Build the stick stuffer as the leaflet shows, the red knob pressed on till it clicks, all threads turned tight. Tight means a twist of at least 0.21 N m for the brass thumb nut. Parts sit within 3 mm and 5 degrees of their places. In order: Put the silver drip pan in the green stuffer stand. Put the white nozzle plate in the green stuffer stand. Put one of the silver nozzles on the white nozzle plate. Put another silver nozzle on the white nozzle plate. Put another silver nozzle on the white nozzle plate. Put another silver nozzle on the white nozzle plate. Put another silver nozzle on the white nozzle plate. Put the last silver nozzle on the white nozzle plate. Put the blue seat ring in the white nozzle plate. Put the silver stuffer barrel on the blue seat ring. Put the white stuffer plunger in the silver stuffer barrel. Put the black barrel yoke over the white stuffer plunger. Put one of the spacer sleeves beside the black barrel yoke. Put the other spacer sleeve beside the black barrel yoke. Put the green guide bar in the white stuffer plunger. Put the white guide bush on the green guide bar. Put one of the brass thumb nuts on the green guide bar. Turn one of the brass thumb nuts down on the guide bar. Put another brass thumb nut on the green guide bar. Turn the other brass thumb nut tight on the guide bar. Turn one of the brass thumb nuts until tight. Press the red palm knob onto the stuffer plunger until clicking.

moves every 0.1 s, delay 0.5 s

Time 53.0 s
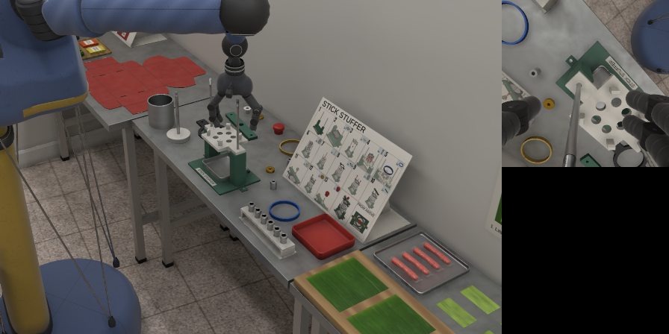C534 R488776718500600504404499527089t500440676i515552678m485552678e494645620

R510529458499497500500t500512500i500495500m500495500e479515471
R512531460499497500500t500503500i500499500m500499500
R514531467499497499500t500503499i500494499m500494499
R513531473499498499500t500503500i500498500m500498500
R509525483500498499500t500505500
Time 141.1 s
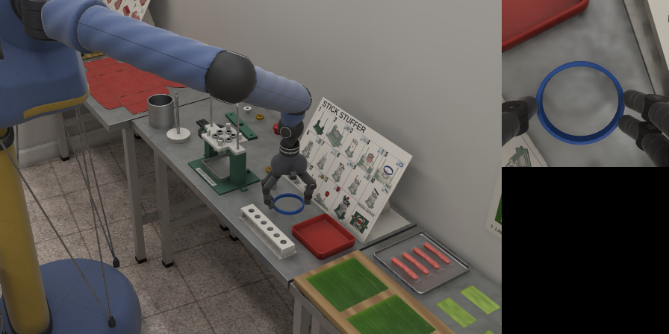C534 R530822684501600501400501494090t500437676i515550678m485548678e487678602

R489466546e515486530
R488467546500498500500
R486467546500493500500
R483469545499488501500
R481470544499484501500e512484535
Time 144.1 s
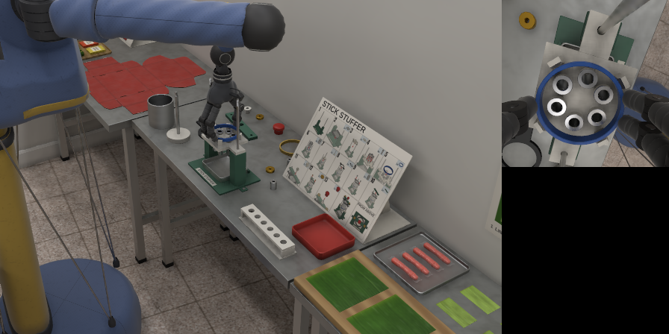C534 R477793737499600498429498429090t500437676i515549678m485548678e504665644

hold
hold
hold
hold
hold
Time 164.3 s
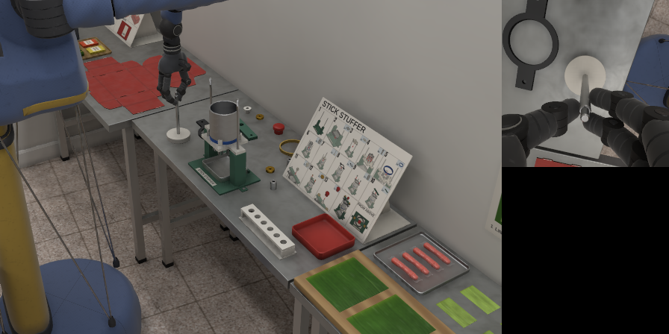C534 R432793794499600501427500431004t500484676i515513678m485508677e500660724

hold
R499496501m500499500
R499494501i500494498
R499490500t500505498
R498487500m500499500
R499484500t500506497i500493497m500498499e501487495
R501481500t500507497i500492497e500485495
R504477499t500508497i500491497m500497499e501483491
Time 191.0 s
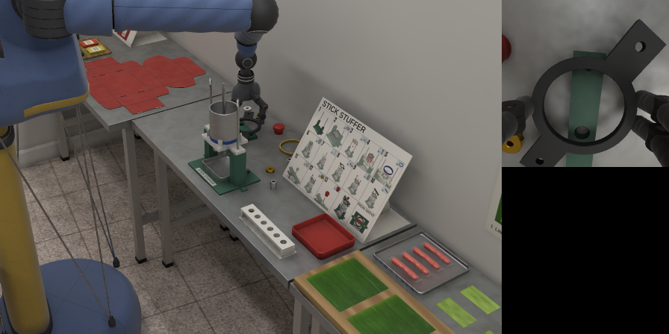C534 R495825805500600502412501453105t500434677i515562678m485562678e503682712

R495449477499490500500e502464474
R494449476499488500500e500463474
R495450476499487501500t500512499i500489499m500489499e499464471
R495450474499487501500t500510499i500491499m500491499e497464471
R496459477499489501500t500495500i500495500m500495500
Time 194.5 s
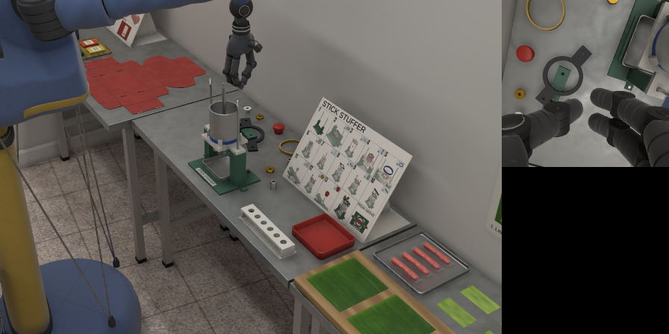C534 R491770781500600501432501427005t500487676i515514678m485514678e505641682

R507521518501513501500t500473500i500528500m500528500
R506529516501517502500t500473500i500528500m500528500
R504532513501518501500t500473500i500528500m500528500
R502532510502519501500t500475500i500526500m500526500e503528505
R501530509503519501500
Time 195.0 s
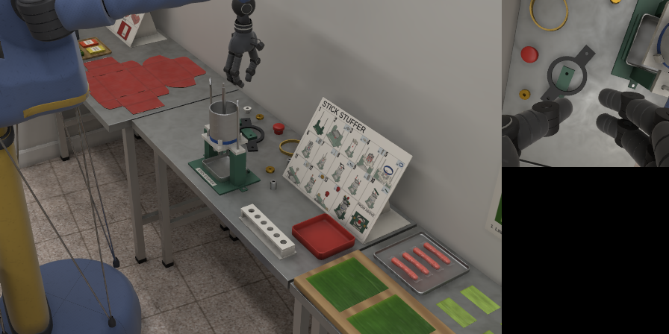C534 R494769784500600502429501429035t500470677i515528678m485527678e505641684

R502530507502519500500
R501532506502518500500
R501535506503518501500
R501538505503518501500
R502541505502514500500e499533503
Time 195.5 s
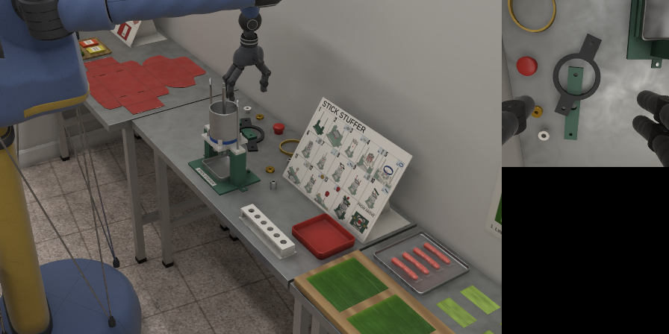C534 R497786792496600504410499456118t500429677i515570679m485570679e507654690

R501542504501509499500
R500533504501504499500
R499521501
R500508500
R499502500
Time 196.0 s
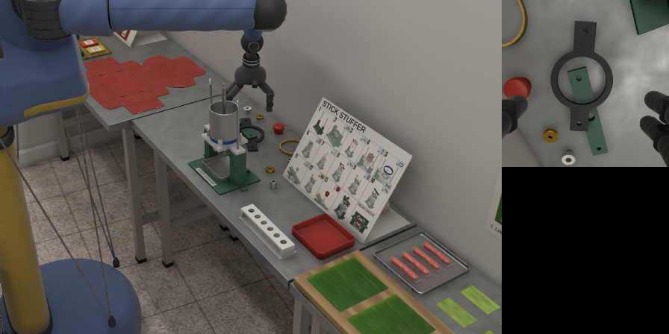C534 R498806795496600509401497488127t500424677i515575678m485574678e507671690

hold
hold
hold
R499505499500501500500
R499512499
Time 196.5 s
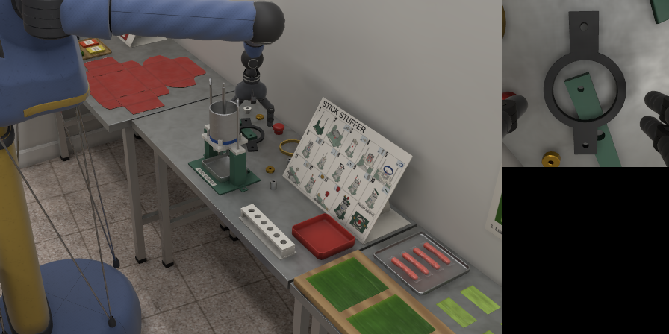C534 R499819796497599510400498494127t500424677i515575678m485574678e507682692

R500518499
R499519500500500500500
R498516500
R499510500500500500500e499505504
R499504500e499503503
Re500501501
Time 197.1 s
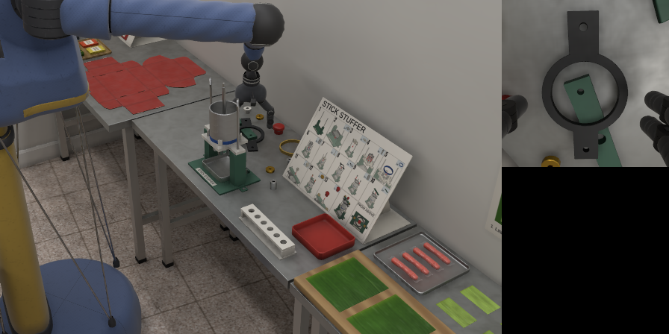C534 R499822796497599510400497495127t500424677i515575678m485574678e506684693

hold
hold
Rt500506500i500496500m500497500
Rt500507500m500496500
Rt500505500i500496500m500496500
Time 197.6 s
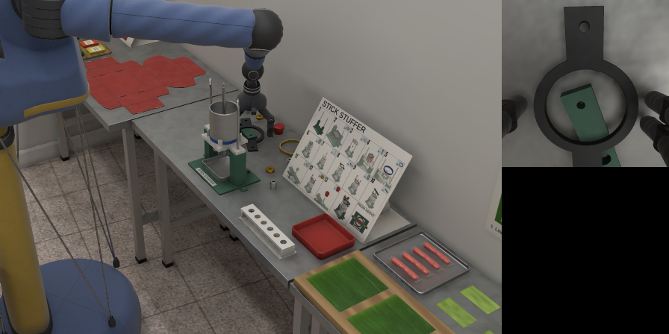C534 R499829796496599510400497495128t500424677i515575678m485574678e506688694

Ri500496500m500496500
Ri500495500m500496500
Rt500501500m500496500
Rt500502500i500495500m500496500
Rt500503500i500495500m500496500
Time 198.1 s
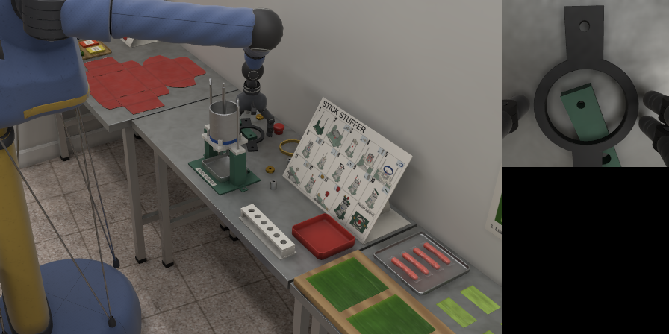C534 R499829796497599510400497495121t500428677i515572678m485572678e506688694

Rt500503500i500495500m500496500
Rt500503500i500501500m500495500
Rt500499500i500501500m500495500
Rt500502500i500497500m500499500
Rt500508500i500492500m500495500
Rt500515501i500488501m500491501
Rt500515501m500489501
Rt500516500i500487500m500487500
hold
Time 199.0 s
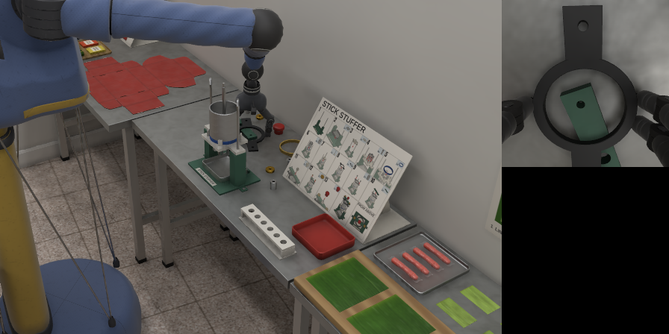C534 R499829796496599510400497495109t500432677i515565678m485563678e506688694

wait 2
R499488500
R499477500
R498465498
R497458494
R497451490
R495449485e503468480
R495448482499498500500
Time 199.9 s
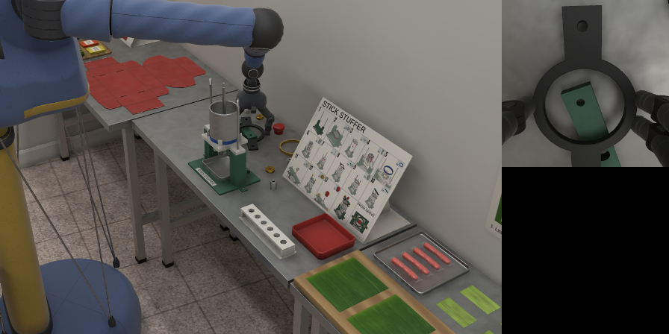C534 R499826796497599510400497495105t500434677i515562678m485562678e506687694

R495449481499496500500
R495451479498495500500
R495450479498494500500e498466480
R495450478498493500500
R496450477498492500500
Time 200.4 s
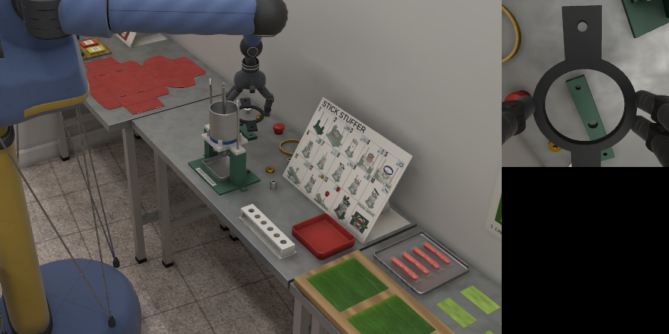C534 R498803790497599510400498494105t500434677i515562678m485562678e508673685

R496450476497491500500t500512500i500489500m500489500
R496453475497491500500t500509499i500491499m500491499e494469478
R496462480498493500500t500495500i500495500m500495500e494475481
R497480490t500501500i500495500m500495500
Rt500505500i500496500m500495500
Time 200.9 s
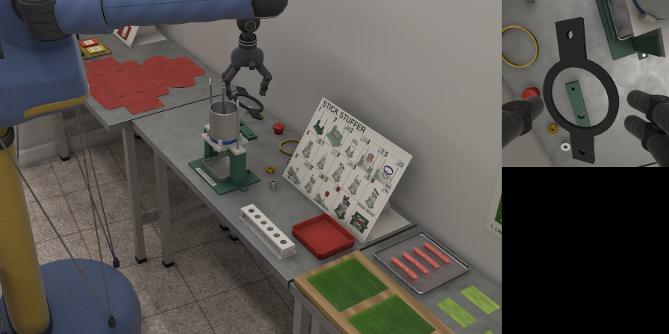C534 R496776778498600508401499483084t500446677i515552678m485553678e507655672

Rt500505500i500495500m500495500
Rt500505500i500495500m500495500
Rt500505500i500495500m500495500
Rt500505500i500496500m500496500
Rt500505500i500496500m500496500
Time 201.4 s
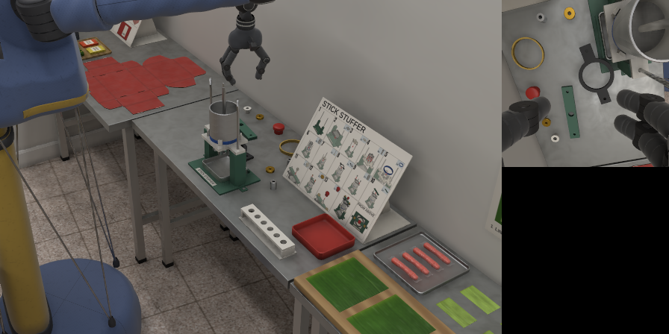C534 R494759768498600506404500472069t500451677i515543678m485543678e504641661

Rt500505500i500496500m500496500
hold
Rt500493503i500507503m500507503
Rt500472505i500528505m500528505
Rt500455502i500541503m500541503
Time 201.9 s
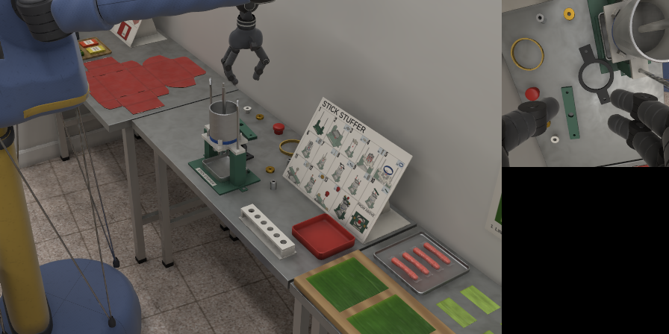C534 R495759769498600505404499472053t500460677i515536678m485536678e504641662

Rt500456497i500541498m500540498
Rt500471495i500532495m500532495
Ri500519496
hold
Rt500498499
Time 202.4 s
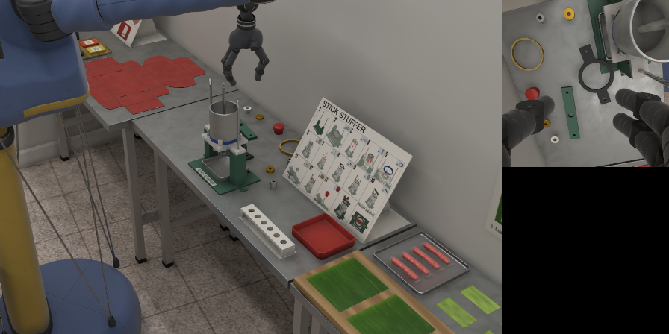C534 R495759769498600505404499472082t500446681i515550682m485551682e504641662

R499499502t500504500i500495500m500495500
R502500505t500511500i500488500m500488500
R503504508t500511500i500489500m500489500
R501516509500499499500t500510499i500490499m500490499
R499529509499498499500t500507499i500489499m500490499
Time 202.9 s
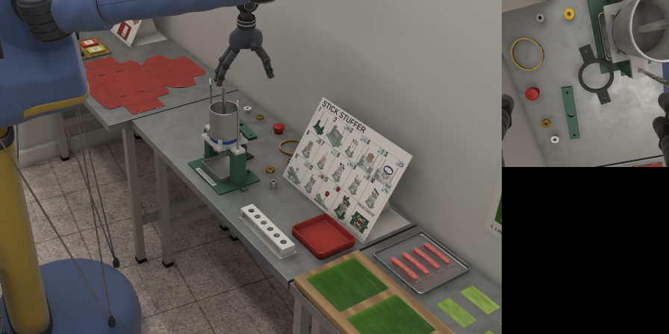C534 R495759769498600505404499472152t500409677i515590678m485590678e504641662

R497541508499497499500t500506500i500489500m500489500
R496547508499497499500t500506500i500488500m500488500e505527518
R496550507499497499500t500507500i500487500m500488500e504528520
R496549507499497498500t500507500i500488500m500488500e504530517
R496550507500497498500t500508500i500488500m500488500e502533518
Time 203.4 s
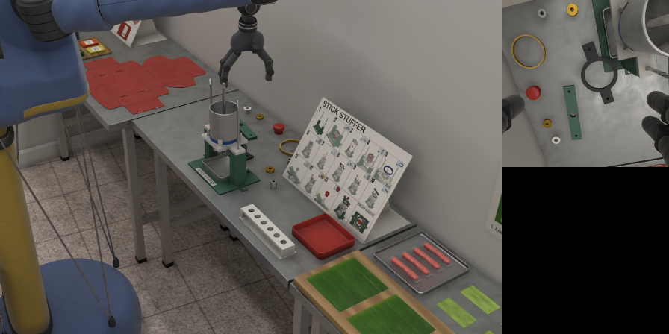C534 R496764772498600505404499471130t500423677i515575678m485575678e505643665

R497550507500497498500t500508500i500488499m500488500
R497550506t500509500i500488495m500488495
R498548506500499499500t500510500i500488489m500488490
R497547504t500510500i500487484m500487483e499530513
R498540503t500509500i500489488m500489487
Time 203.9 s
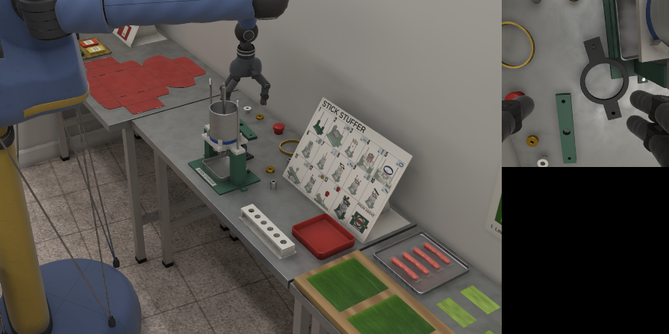C534 R495791776499600502406500466101t500433677i515557678m485557678e508657676

R499528502t500511493i500489493m500490492
R498518501t500512488i500490498m500490498
R498507500t500512484i500494499m500494499
Rt500512488i500495500m500495500
Rt500509493i500498500
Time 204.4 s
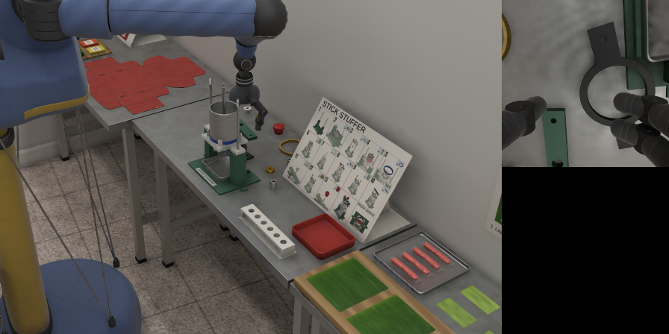C534 R494818779499600501407500463066t500447677i515536664m485536664e508675686

Rt500507498
Rt500505500
Rt500505500
R499500501t500504499i500498499m500499499
R499506500500499500500t500502500i500499500m500499500
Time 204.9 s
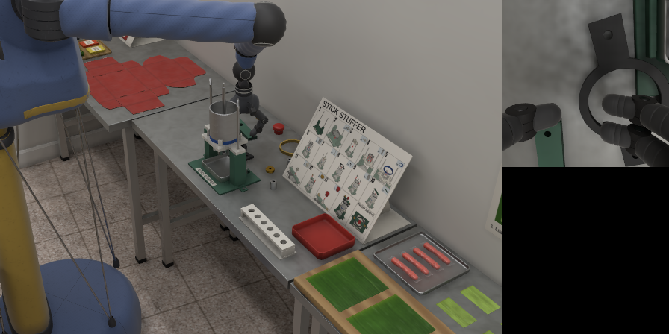C534 R494825779500600502407501464036t500466660i515525660m485525660e507681687

R499513500t500502499i500497499m500497499
R500518500t500501500i500501500m500500501
R499520500i500501500m500501500
R499516500
R499509500
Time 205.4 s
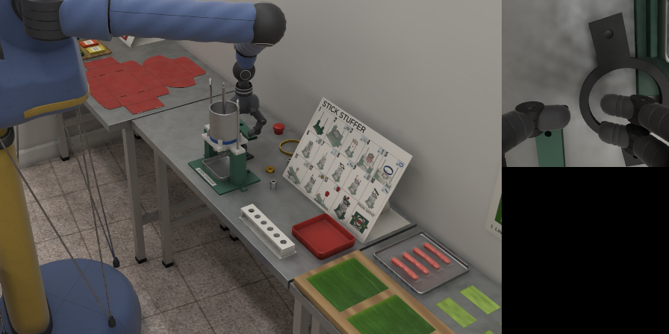C534 R494825779500600502407501463026t500474658i515523660m485524660e507681687

R498503500500500500500
hold
R499500500t500499501
Rm500500501
Rt500504501i500496501m500496501
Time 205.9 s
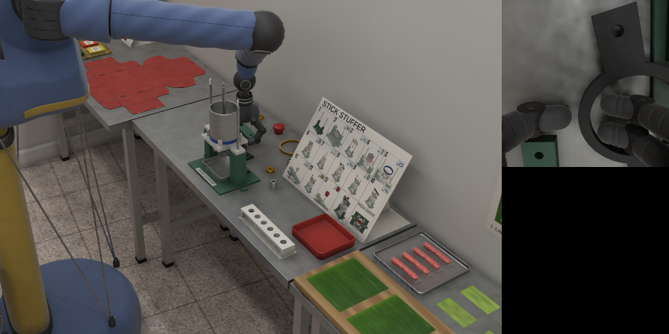C534 R494835779500600501407500463025t500475658i515523660m485524660e506687689

hold
Rt500504500i500495500m500495500
Rt500503500i500495500m500495500
Rt500503500i500495500m500495500
Ri500495500m500495500
Rt500503500i500495500m500495500
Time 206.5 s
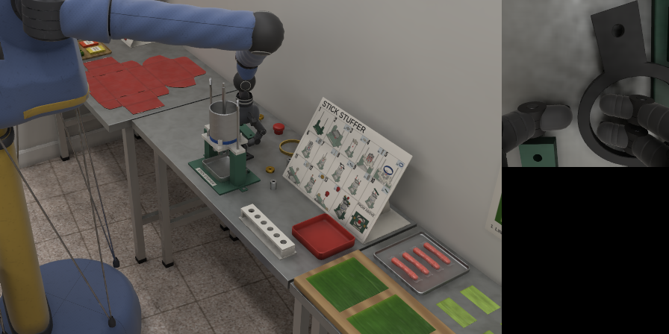C534 R494835779499600502407500463022t500477659i515522660m485522660e506688689

Rt500502499i500498499m500498499
Rt500508495i500494496m500494496
Rt500514491i500489493m500489493
Rt500515490i500488493m500488493
Rt500515492i500487494m500487494
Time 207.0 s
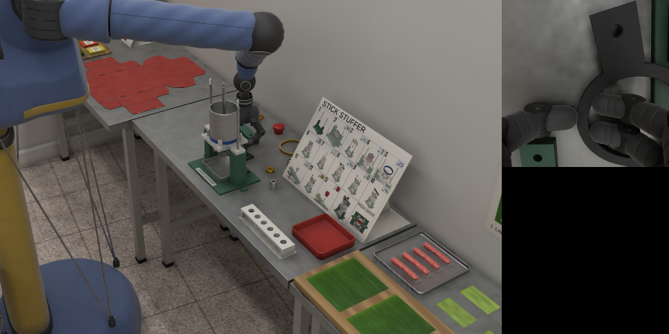C534 R494835779499600502407500463011t500481659i515515660m485515660e506688689

hold
Rt500515492
Ri500486494
hold
R499496500
R499493500
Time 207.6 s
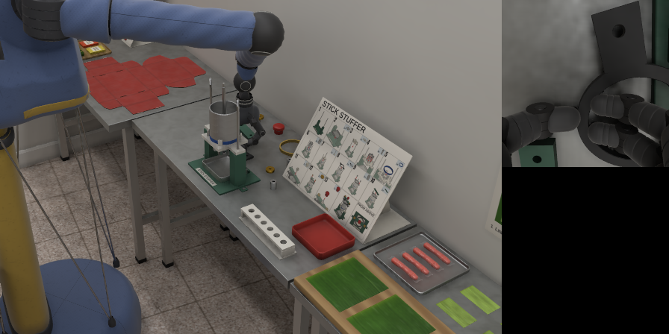C534 R494835779499600501407500463007t500484656i515514659m485513659e506688689

R499491501
R499489501
R499489500e500493502
R499488500
R499487501
R498488500
